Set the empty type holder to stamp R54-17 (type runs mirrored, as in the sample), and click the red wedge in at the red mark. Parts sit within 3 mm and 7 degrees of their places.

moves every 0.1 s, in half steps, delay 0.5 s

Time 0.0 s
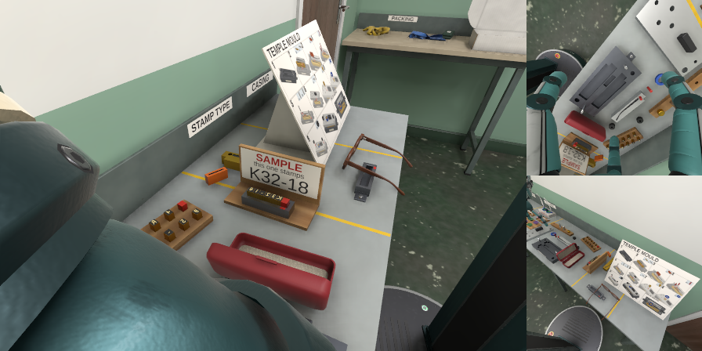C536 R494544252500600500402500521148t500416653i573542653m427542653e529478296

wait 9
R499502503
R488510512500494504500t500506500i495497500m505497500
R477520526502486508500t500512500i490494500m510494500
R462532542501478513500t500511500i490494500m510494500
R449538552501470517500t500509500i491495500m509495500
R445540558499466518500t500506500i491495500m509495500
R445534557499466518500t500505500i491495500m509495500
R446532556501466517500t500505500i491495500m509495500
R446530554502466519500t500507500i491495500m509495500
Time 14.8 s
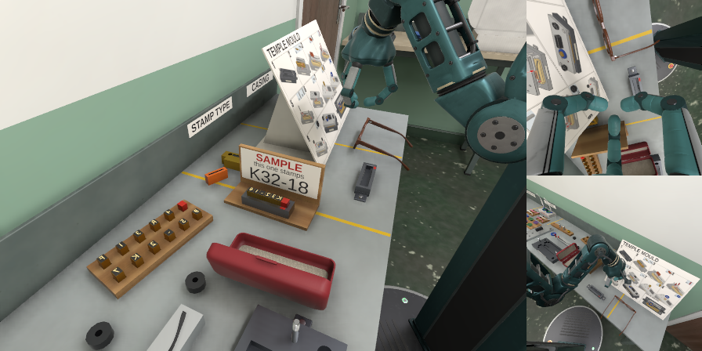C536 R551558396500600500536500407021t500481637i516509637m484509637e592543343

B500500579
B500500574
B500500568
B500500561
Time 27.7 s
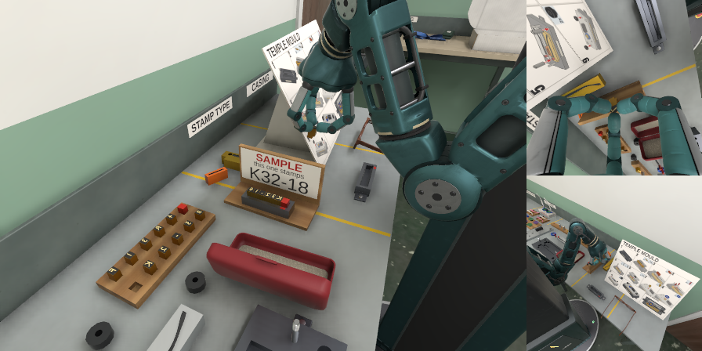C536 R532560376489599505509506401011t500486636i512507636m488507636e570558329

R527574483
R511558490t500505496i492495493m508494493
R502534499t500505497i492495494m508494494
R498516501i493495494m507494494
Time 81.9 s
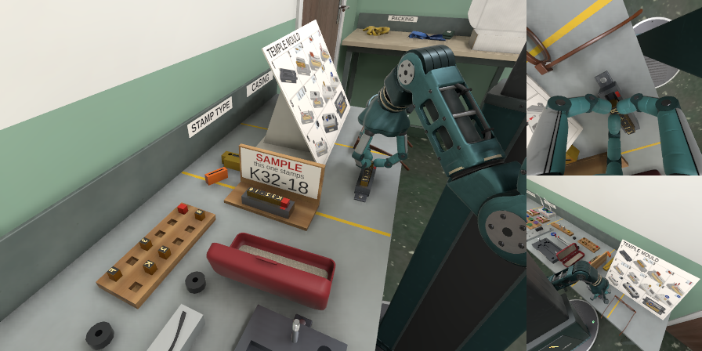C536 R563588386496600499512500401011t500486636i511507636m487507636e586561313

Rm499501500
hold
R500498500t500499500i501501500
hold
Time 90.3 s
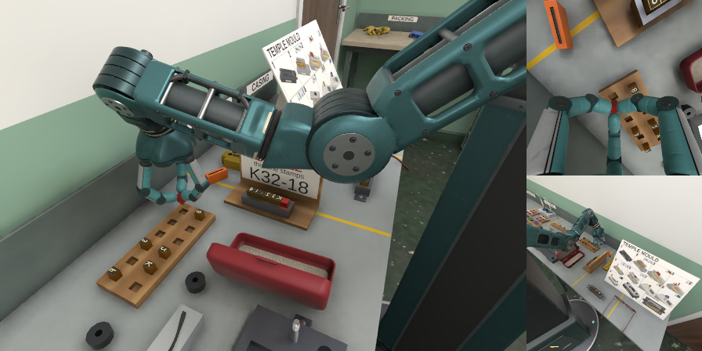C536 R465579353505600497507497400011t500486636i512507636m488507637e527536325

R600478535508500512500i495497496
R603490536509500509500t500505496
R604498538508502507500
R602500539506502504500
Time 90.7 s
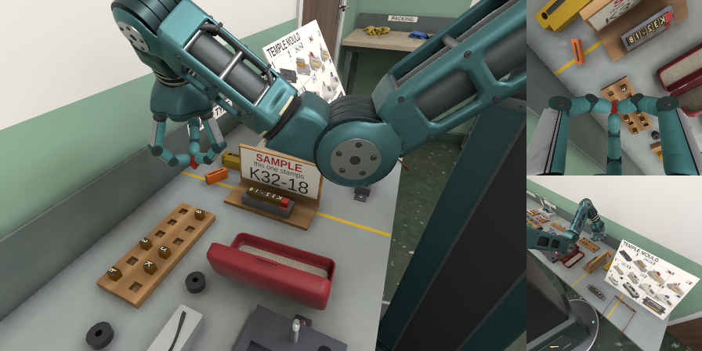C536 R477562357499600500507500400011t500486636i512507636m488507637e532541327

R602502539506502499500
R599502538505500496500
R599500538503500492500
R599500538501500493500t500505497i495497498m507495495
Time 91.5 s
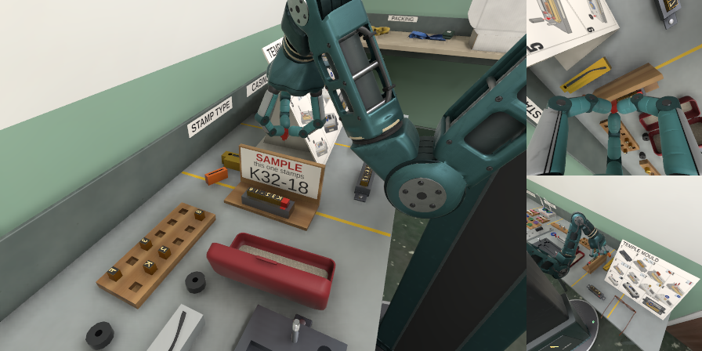C536 R518559372492599508506509401011t500486636i512507636m488507637e560555329

R596516537493500490500i496497498m506495495
R592532537489500490500t500505497i496497497m507495494
R584552534487502491500i495496497m508494494
R567568526488502492500t500506496i495496496m508494493
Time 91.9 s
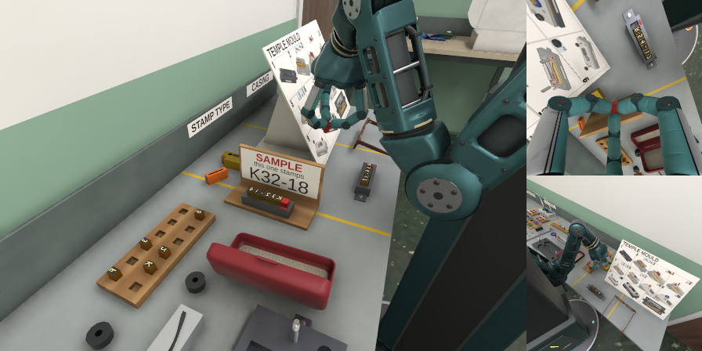C536 R539560380497600508505508400011t500486636i512507636m488507637e569557331

R545584517m508494493
R524584509m508494494
R510570502m508494494
R503546501i495496497m508494494
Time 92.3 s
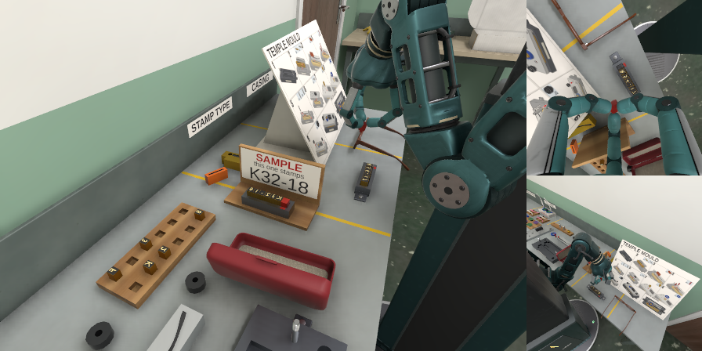C536 R558566387503600500505500400011t500486636i512507636m488507637e577558331

R500524500m508494494
R498510501500500500500i495496497m508494494
R498504501i495496497m507494494
Rt500505497i495497497m507494494
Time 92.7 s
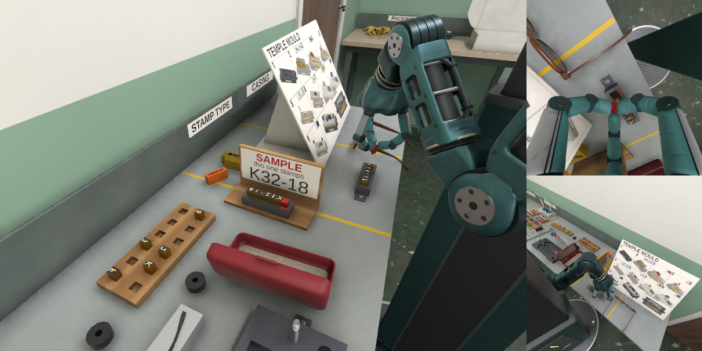C536 R565582389505600497505497400011t500486636i512507636m488507637e583560322

Ri496497497m507494494
Ri496497497m507494494
Ri496497497m507494494
Ri496497497m507494494
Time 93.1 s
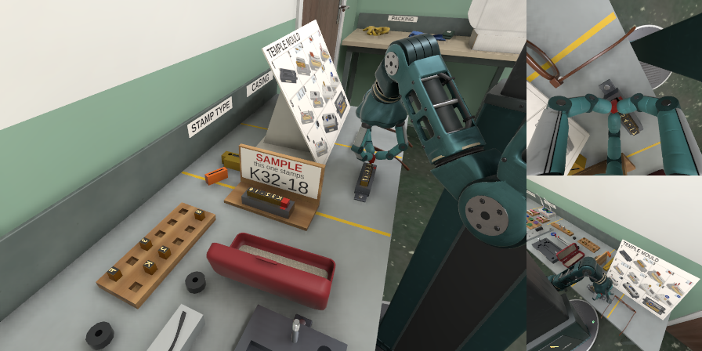C536 R565585390505600497505497400011t500486636i512507636m488507637e583560320

Ri496497497m507494494
Ri496497497m506494494
R499502498499498498500i496497497m506494494
R499502498498496496500i496497497m506494494
R498502496498496496500i496497497m506494494
R497502497i496497497m507494494
R497506495i496497497m507494494
R498508496i496497497m507494494
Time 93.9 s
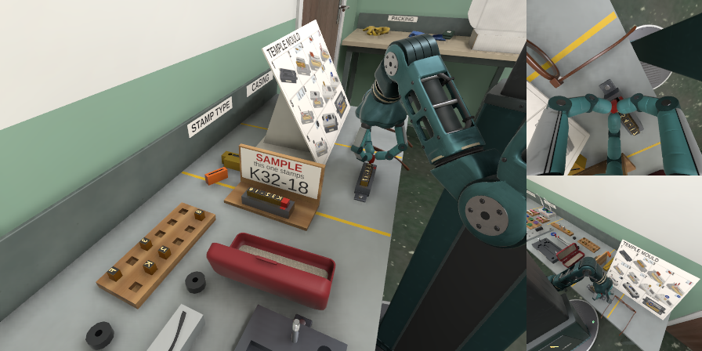C536 R565585390505600497505497400011t500486636i512507636m488507637e583560320

R498508496i496497497m507494494
R499508498i496497497m507494494
R499508498i496497497m507494494
R500506500i496497497m507494494
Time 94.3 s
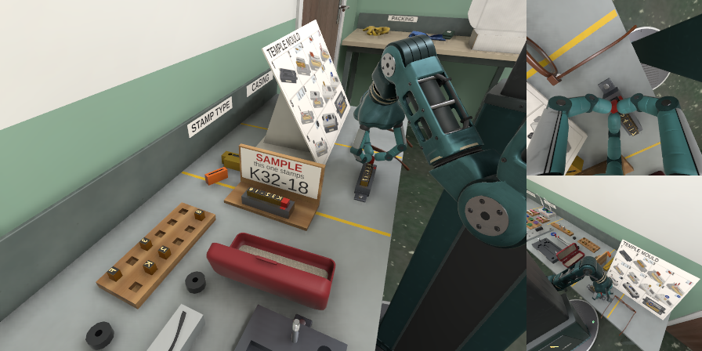C536 R564586389507600496507496400011t500486636i512507636m488507637e583560320

Rt500503498i498498498m504497497
R500502500t500501500i499500500m501500500
Rt500499500i501500500m499500500
Rt500498500i502501500m498501500
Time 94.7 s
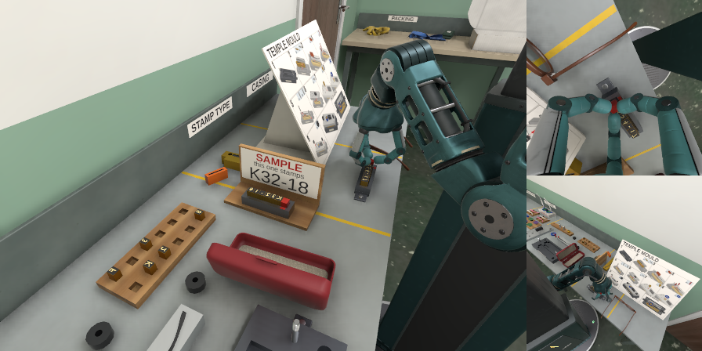C536 R564588388507600496507496400011t500486636i512507636m488507637e584560319

Rt500497500i502501500
Ri502501500m498501501
Rm498501501
Rm497501501
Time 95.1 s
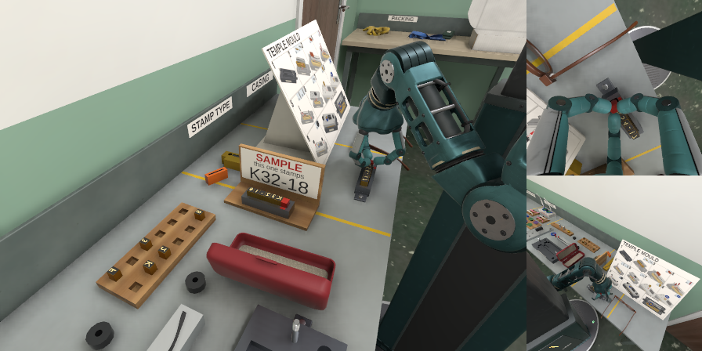C536 R564588388507600496507496400011t500486637i512507636m488507636e584560319

hold
hold
R500498500
Rm498501502
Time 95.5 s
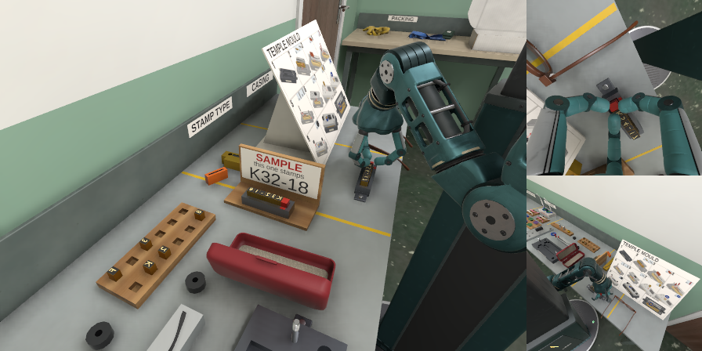C536 R564588388507600496507496400015t500483637i514508636m487508636e584561319

hold
Rm500500501
hold
R500500500501500502500
R500496500503500505500m501500500
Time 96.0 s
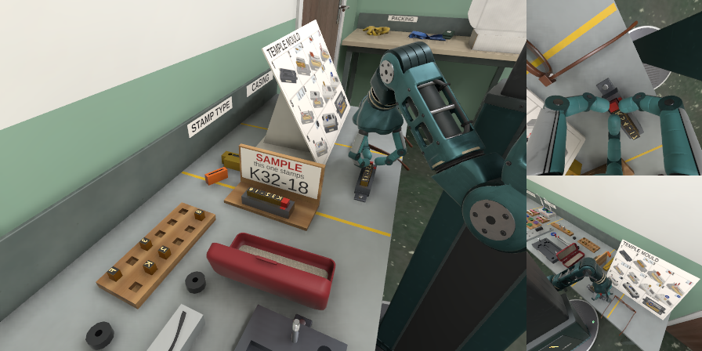C536 R564588388507600496507496400017t500483637i514508636m485509636e584561319

R498494501504500509500
R493494503505500511500
R486496504504500509500
R484500508
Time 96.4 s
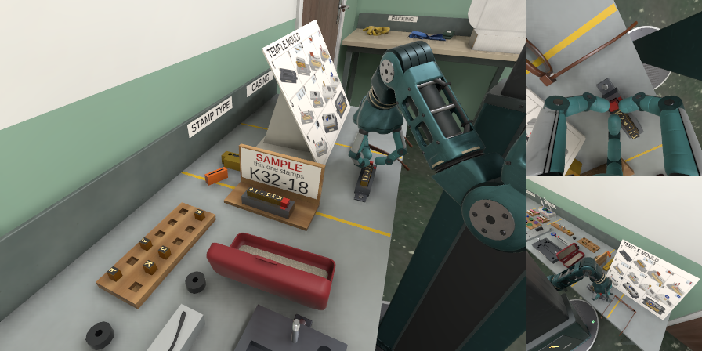C536 R564588388507600496507496400017t500483637i514508636m485509637e584561319

R485506507
R491510504
R498512501
R502514499
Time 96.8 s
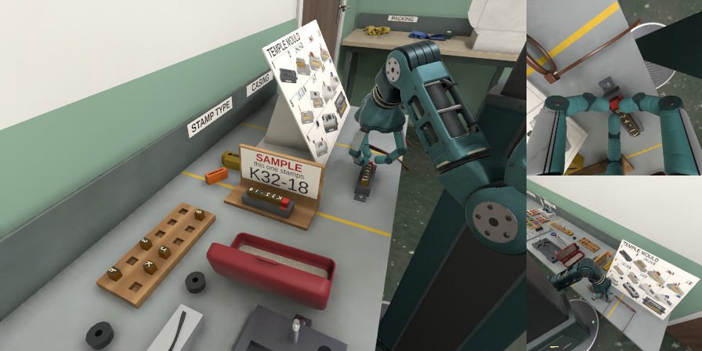C536 R563587389501600499507499400017t500483637i514508636m485508637e584561317

R502516499
R500520500i502501502
R498524501i503502504
R498528501i504502506
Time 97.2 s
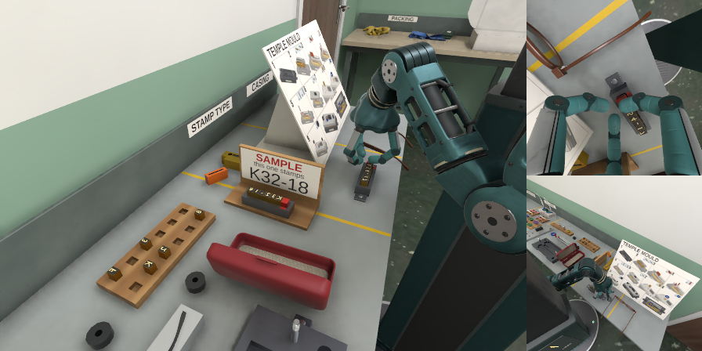C536 R561588390500600500507500400017t500483637i514508636m485508637e584561318

R496532500i504502509
R496536500i505503511
R495538503i506504514
Ri507504515
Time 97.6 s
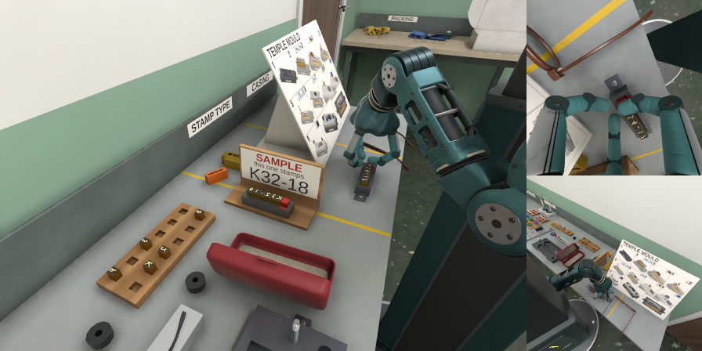C536 R561590390500600500507500400015t500483637i512507631m485508637e584560317

Ri510506515
Ri509505511
Rt500503499i505503509m503498498
R493528503t500504497i502501507m506497496
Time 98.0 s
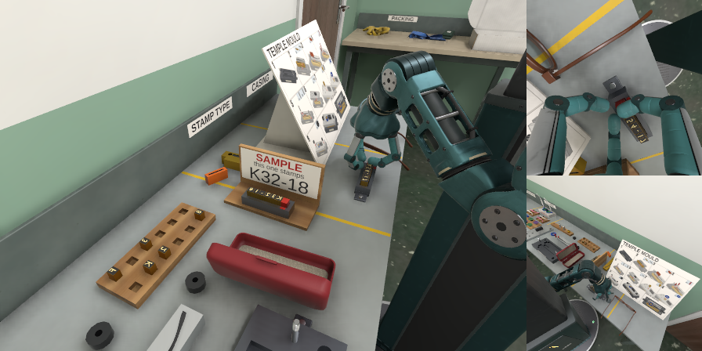C536 R562591390500600501507501400014t500483637i511506627m486508637e585560316

R495514503t500506497i499499507m508495495
R495488503i499499507m506497496
R495456503499502503500t500497500i503502508m498501500
R493432510501504502500t500489503i508504506m489506504
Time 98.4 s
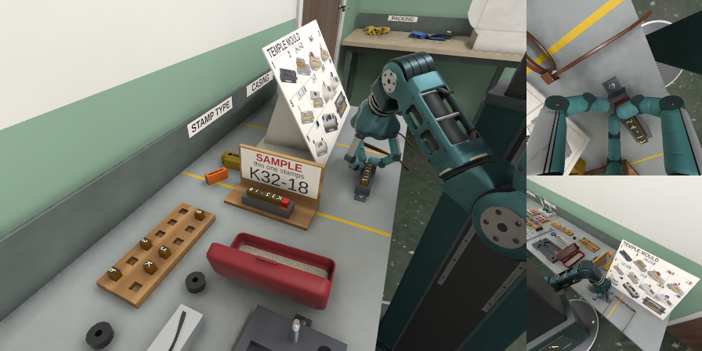C536 R562591390500600501507501400014t500484636i512507626m486508636e585561316

R494420525500508500500t500487503i509505504m486508505
R493432536500508500500
R491456542500506500500t500496501
R490478535
